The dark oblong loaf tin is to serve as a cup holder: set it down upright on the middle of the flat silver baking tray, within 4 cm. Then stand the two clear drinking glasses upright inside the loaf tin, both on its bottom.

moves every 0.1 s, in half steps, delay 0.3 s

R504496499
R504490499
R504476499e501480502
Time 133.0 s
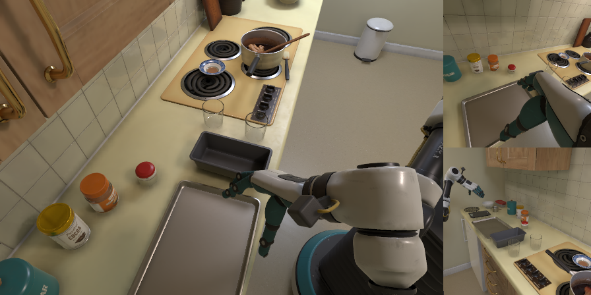C552 R513612299458588478454500589096t515488623i521606624m504606625r487607622l472604602e592629308

R504460501e503462503
R504444501e503446503
R504442499e501444504
R503448497e501448504
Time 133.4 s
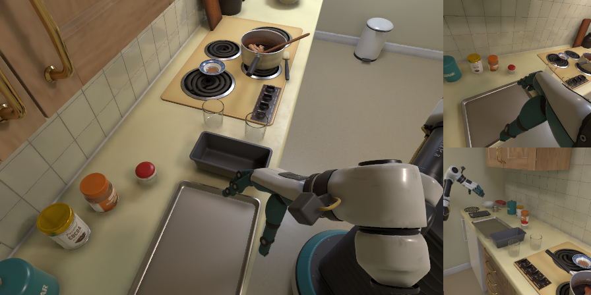C552 R513607299458588478454500589096t515488623i521606624m504606625r487607622l472604602e592625308

R501450497e501450504
R502456499e503456503
R502456499e503456503
R504464499e505464503
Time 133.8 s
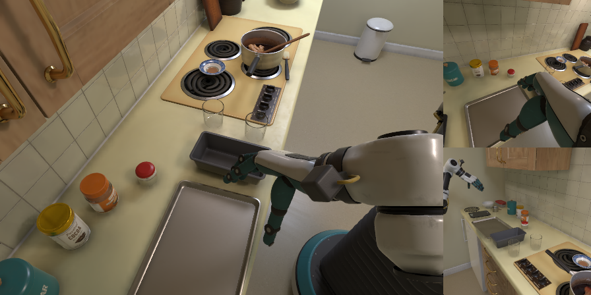C552 R513596299458588478454500589096t515488623i521606624m504606625r487607622l472604602e592613309

R504478499e504476501
hold
hold
hold
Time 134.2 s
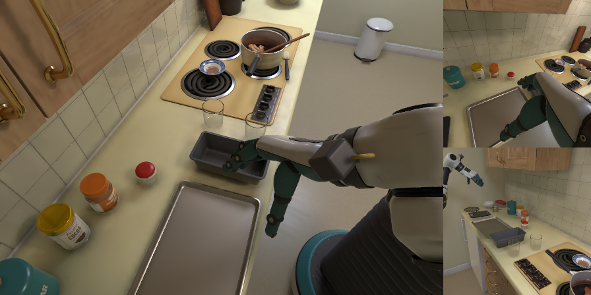C552 R513589299458588478454500589096t515488623i521606624m504606625r487607622l472604602e593606309

hold
hold
R504510524499506503500t500506501i500494501m500493500r500493500l500495503
R504530549495514504500t500512501i500488501m500488500r500488500l500491505
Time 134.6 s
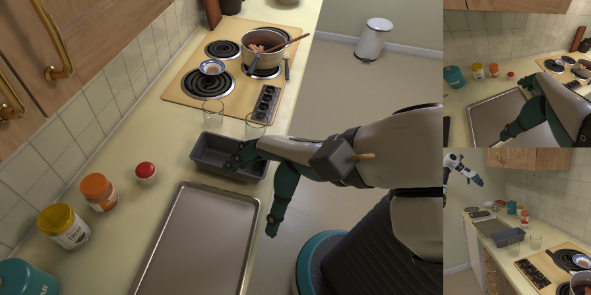C552 R512590299459588478454500589096t515488623i521606624m504606625r487607622l472604602e593606309

R501550573493520504500t500513501i500486501m500488500r500488500l500491504
R500558584491522505500t500512500i500489500m500488500r500488500l501490504
R500564590491522505500t500512500i500489500m500488500r500488500l501492503
R503566592492524503500t500512500i500489500m500488500r500488500l500483502
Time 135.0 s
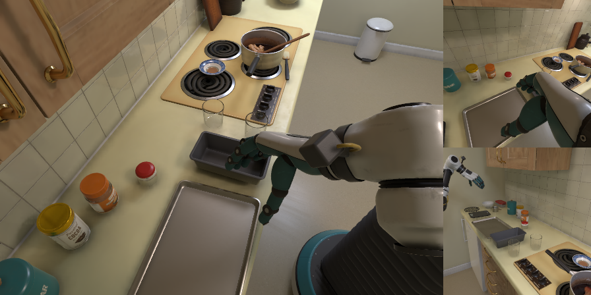C552 R512596308455587479462502592080t515499624i521593626m504595625r488595622l472596607e593613313

R502564590492524503500t500512500i500489500m500488500r500488500l500487501
R502562588491524505500t500511500i500489500m500488500r500488500l500491499
R502564590491524505500t500508500i500495500m500495500r500495500l500499499
R502564590493524504500t500502500i500496500m500495500r500496500l500497500
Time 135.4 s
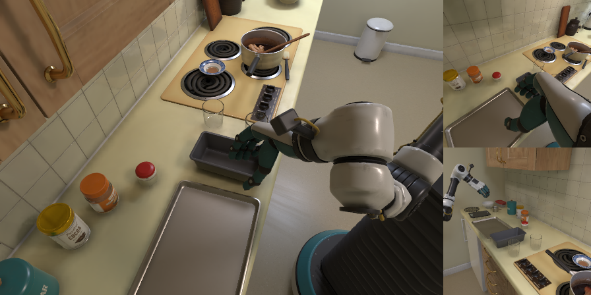C552 R512610327450584482477507597051t515514624i521579626m504580625r488580622l473578610e593627323

R502564590493524504500t500502500i500498500
R502564588491522503500t500505499i500495499l500498500
R502564588491522503500t500502500i500499500
R500564590493524504500
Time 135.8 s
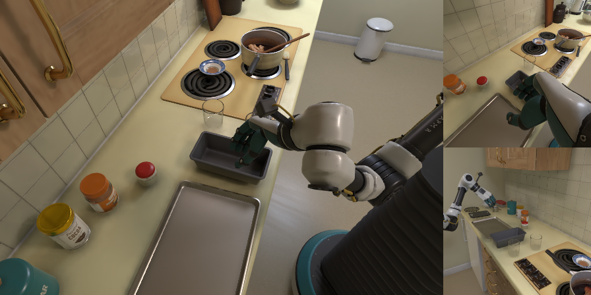C552 R511624346444581485493513599037t515520625i521572626m504572625r488573622l473575609e594639338

R500562589493524504500
R502562588491524505500
R502562588491524505500
R502564590491524503500
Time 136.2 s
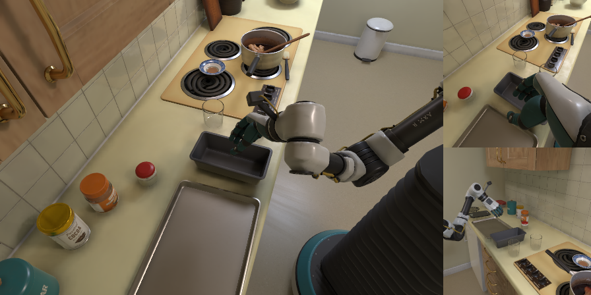C552 R510638365439579490509519598034t515522624i521571626m504571625r488572622l473574609e596648357

R502560590491522503500
R502558588493522504500
R502546575493520504500
R502532556494516502500
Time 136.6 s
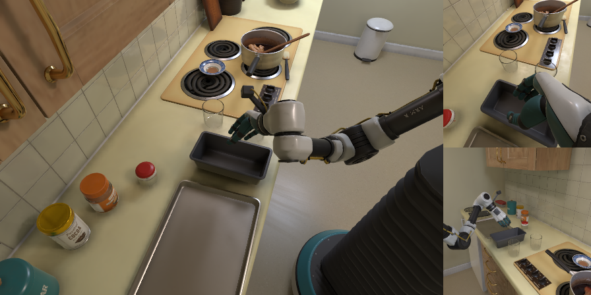C552 R510652384436576495524527593034t515522624i521571626m504571625r488572622l473574609e601651377

R501512529496510501500
R501502508
R502496499
hold
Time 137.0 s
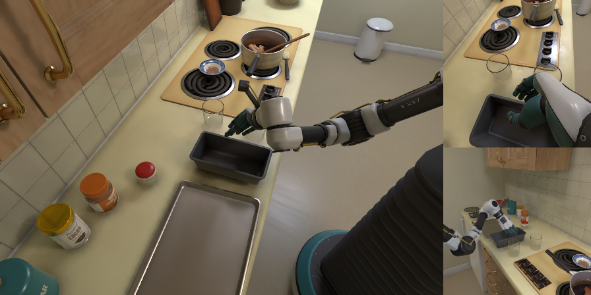C552 R509660396434575499534531589034t515522624i521571626m504571625r488572622l473574609e603650389

hold
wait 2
R503494497
R503492497
hold
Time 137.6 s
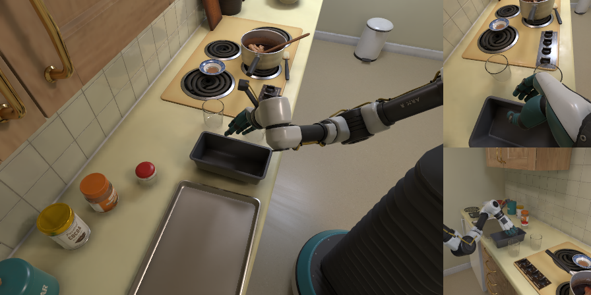C552 R509660396434575499534531589034t515522624i521571626m504571625r488572622l473574609e603650390

hold
hold
R502518499
R500538500
R500554500
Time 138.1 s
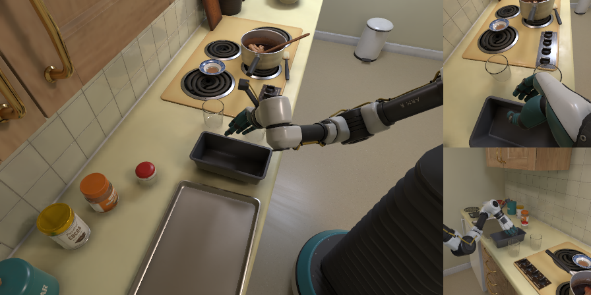C552 R510659396434575499534531589034t515522624i521571626m504571625r488572622l473574609e603650390

R499552498
R501544497
R502532499
R502524499
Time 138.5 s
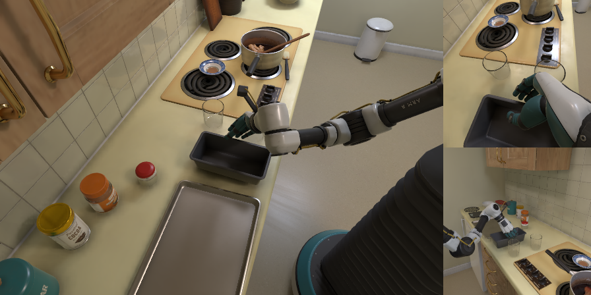C552 R509668396434575499534531589034t515522624i521571626m504571625r488572622l473574609e606652389

R502518499
R501510497
hold
hold
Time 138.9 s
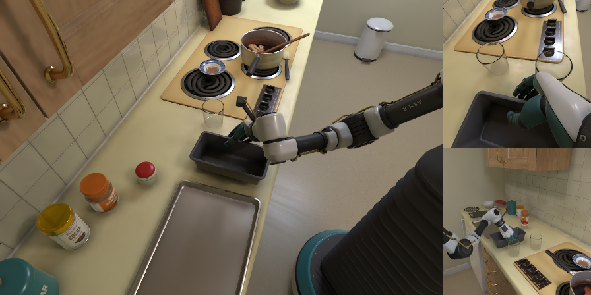C552 R509675396434575499534531589034t515522624i521571626m504571625r488572622l473574609e608653388

hold
Rt500505500i500494500m500495500r500495500l500495500
hold
Rt500505500i500494500m500495500r500495500l500495500
Rt500505500i500494500m500495500r500495500l500495500
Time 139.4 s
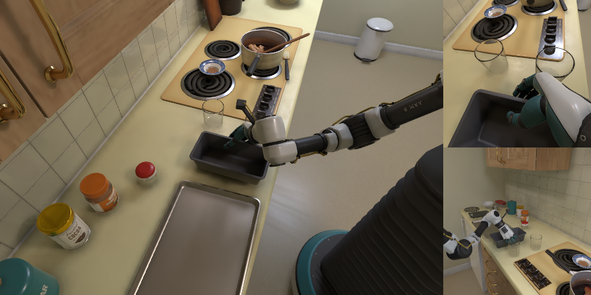C552 R509676396434575499534531589032t515523624i521570626m504570625r488571622l472573609e608653388

Rt500504500i500494500m500495500r500495500l500495500
Rt500504500i500493500m500495500r500494500l500495500
R502496499t500505500i500493500m500495500r500494500l500495500
Rt500505500i500493500m500495500r500494500l500495500
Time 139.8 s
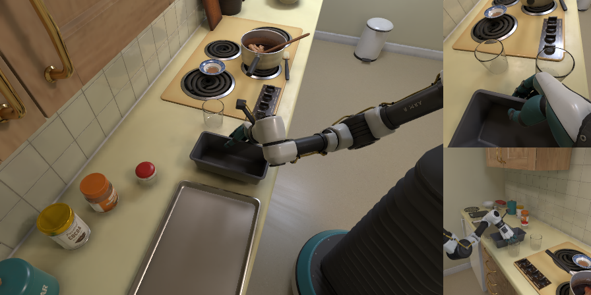C552 R509676396434575499534531589017t515530624i521562626m504563625r488564622l472566609e608653388

Rt500505500i500493500m500494500r500497500l500495500
Rt500505500m500494500r500500499l500495500
Rt500505500i500497499m500494500l500495500
Rt500502499i500496498m500499499r500499500l500492500
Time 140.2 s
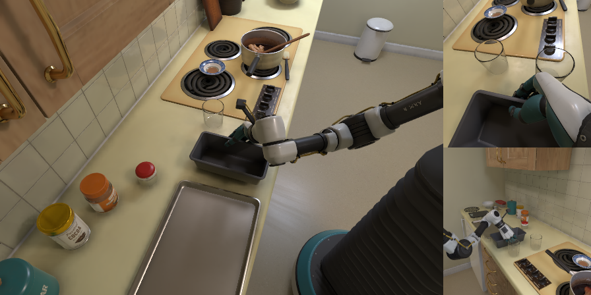C552 R509676397434575499534531589005t515536625i521554626m504557626r487558622l472560609e608653388

Rt501516494i499489496m500496497r500499500l500492500
Rt504531485i498483493m501492495r500497499l501497499
Rt506540477i498480490m501491495r501495498l503496499
Ri497479490
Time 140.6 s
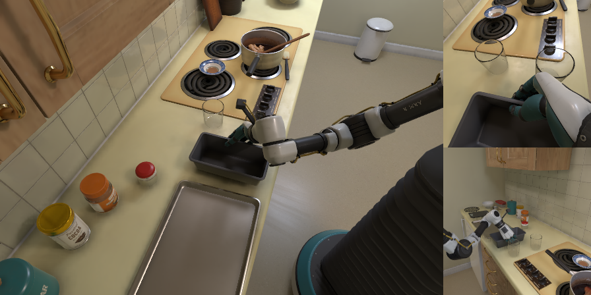C552 R509676396434575499534531589000t515536625i521550625m504553625r487558622l471553610e608653388

R501480497i497479489m500491496l502497499
R499454492500498500500t506538478i498478489l502497499
R490436470500496500500l501497499
R479438437500494500500
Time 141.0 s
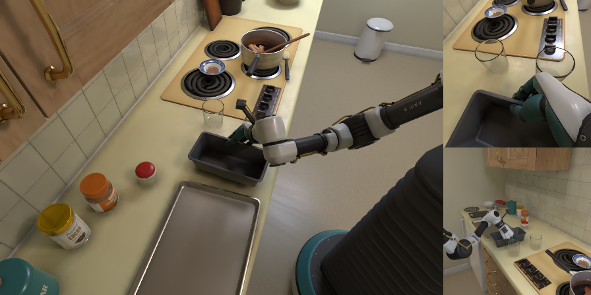C552 R509675396434575499534531589000t515538624i521550626m505552624r488554620l472552610e608653388

R474450409500492500500
R471464398500490500500
R470474396498490501500
R471482398498492501500
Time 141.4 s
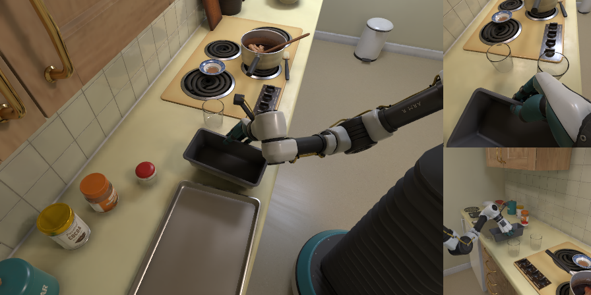C552 R505665386434575497530530590000t514538624i520550625m504552625r488554620l472551610e602652377

R471482398498492501500
R470484396498490501500
R470484396499490503500
R472486396498490501500
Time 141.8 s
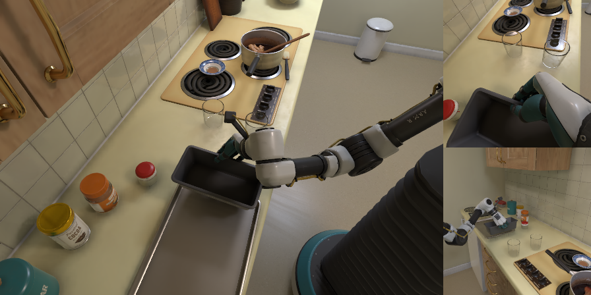C552 R498661364435576493525530592000t514538624i520550625m504552625r488554620l472551610e596648357

R472486397498492501500
R471490398498492501500
R474496408498492501500
R481504430498494501500
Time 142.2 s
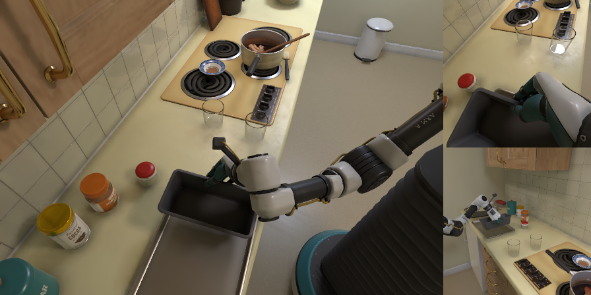C552 R492659343435575489519530594000t514538624i520550625m504552625r488554620l472551610e592640342

R490504457498496501500
R498500480t508538478i498479490l500497499
hold
R504494501
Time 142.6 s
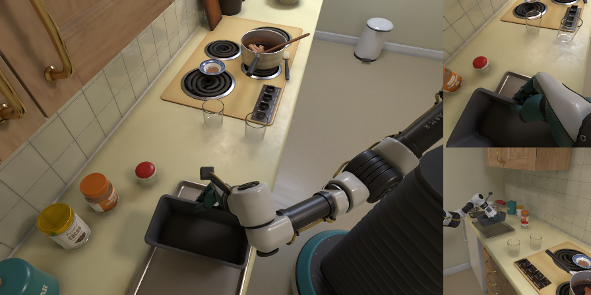C552 R487661327436575486515530594000t514538624i520550625m504552625r488554620l472551610e589631333

hold
hold
hold
R504520499
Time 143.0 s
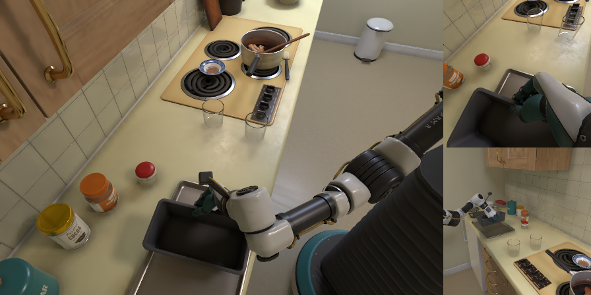C552 R486661327436575486514530594000t515538624i521549625m504552625r488553620l472550610e589631333

R504544499
R504556501497500499500
R503546501
R504536501
R506524498
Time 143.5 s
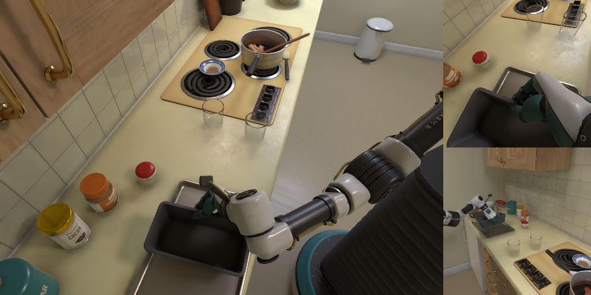C552 R486668327436575486514530594000t515538624i521549625m504552625r488553620l472550610e590632333

R506512498
hold
Rt507539478m500494496r500499500
hold
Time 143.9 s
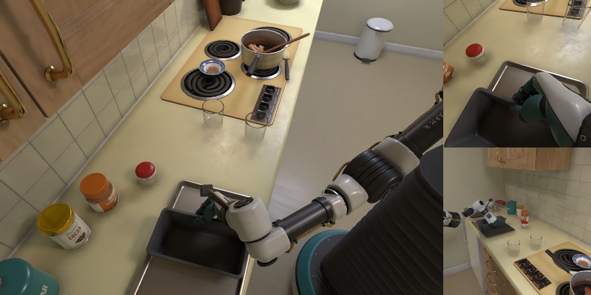C552 R486675327436575485514531594000t516538624i522550625m504551624r488553620l473549609e590632334

hold
R502494499498500501500
hold
hold
hold
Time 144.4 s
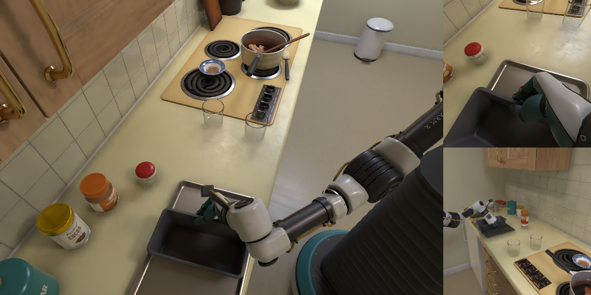C552 R487675327436575485514532594000t516538624i522550626m504551624r488552620l473549609e590633334

R504494499498500501500
hold
R504496501500500500500
hold
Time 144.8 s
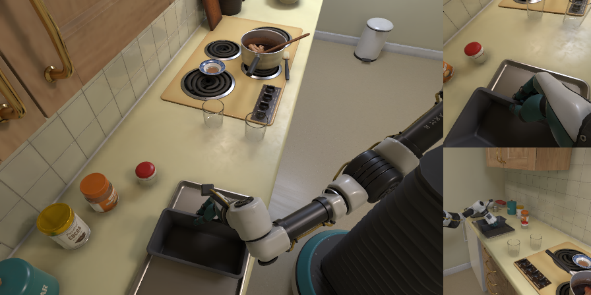C552 R487675327435575483514533593000t516538624i522550626m504551624r488552620l473549609e590633334

R504494499498500501500
hold
hold
hold
R502496499502500499500t505533484i498483492m501495498l499499500
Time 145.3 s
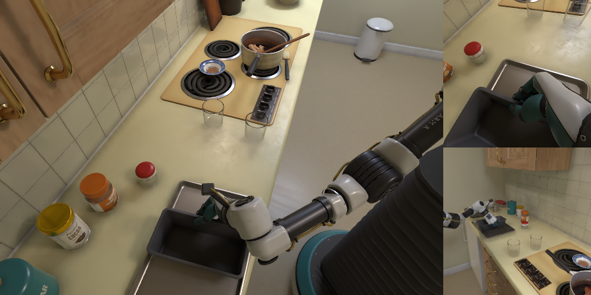C552 R487675327435574482514534593000t516538624i522550626m504551624r488552620l472549609e591634335

Rt502513495i499494497m500498499l500499500
Rt500499500i501501500m500501500r500501500l500501500
R504496499t501497500i501503500m500503500r500503500l500503500
Rt501495500i500504500m500505500r500505500l500505500
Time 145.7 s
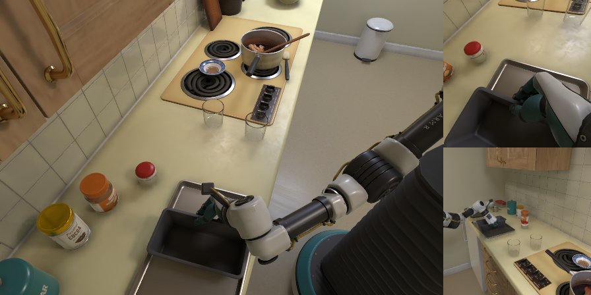C552 R486675327436575483514534593000t515538624i520550626m504551624r488552620l472549609e590633335

Rt500486500i501518500m500516501r500516501l499518501
Ri500518500l500520500
Rt499493500m500511501r499510501l500514500
Ri499504500r499504501l501507499
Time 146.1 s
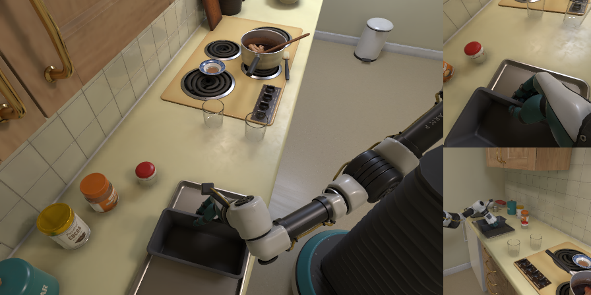C552 R487675327436575483514534593013t516530624i522557626m503559625r488559620l472557610e590633335

hold
hold
hold
hold
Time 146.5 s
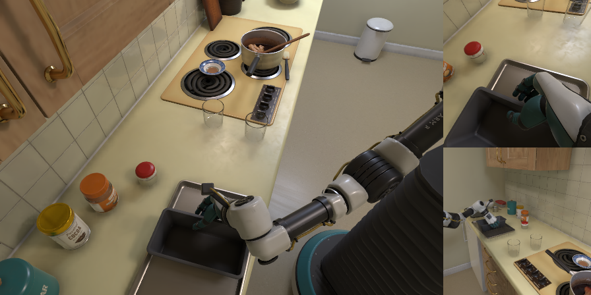C552 R487675327436575483514534593032t515523624i521570626m503570626r487570622l473572609e590633335

R506468506504500501500t500490500i500510500m501510500r500511500l500510500
R513440519t500478500i500522500m501518500r500522500l500522498
R530432545507502502500t500472500i500531499m500526501r500527501l498528494
R547446571509502503500t500476499m500527500r500525500l499521493
R557462589511502503500t500485498m500518499r500515499l500510495
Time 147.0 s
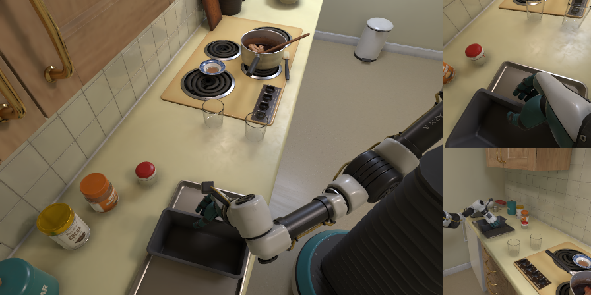C552 R487669328435575484514532594051t515514625i521581626m504579626r487581622l472584609e591634335

R559474594513504502500i500505499r500507499
R560482594515504501500
R561484596516504503500r500501500
R561484596514504504500t500499500
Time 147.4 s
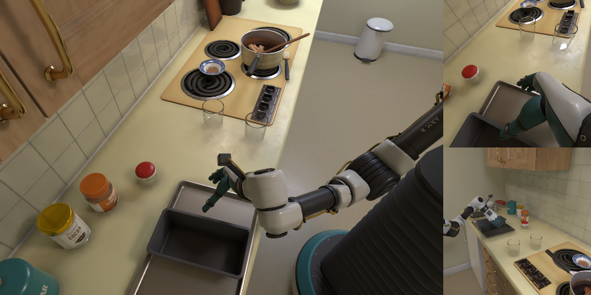C552 R497661345434575490515526595096t515489623i521604625m504605626r487606622l472603603e598646344

R560484594513504502500
R560484594513504502500
R560484594514504504500
R560484594516504503500
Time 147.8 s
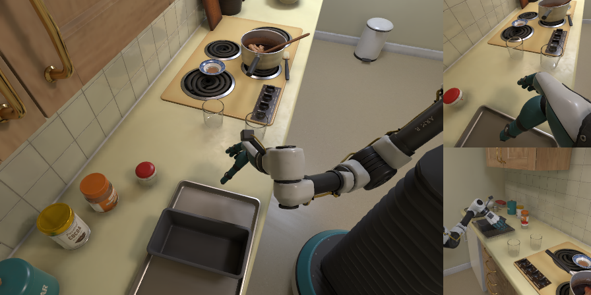C552 R509658366432574499517516597096t515488623i521606624m504606625r487607622l472602603e607655358

R560484594515504501500
R560486594513504502500
R561488596513504502500
R560490594513504502500
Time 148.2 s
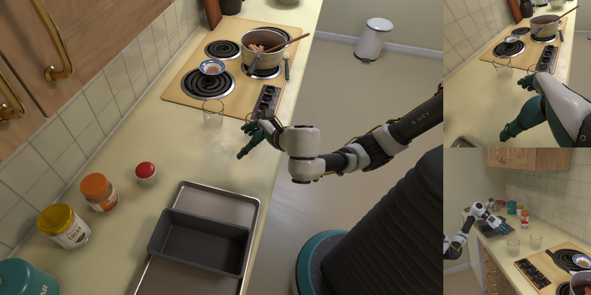C552 R521656386431572508519507598096t515488623i521606624m504606625r487607622l472602603e616659377

R557494589513502502500
R547502571511502503500
R534508552509502501500
R519506525506502500500
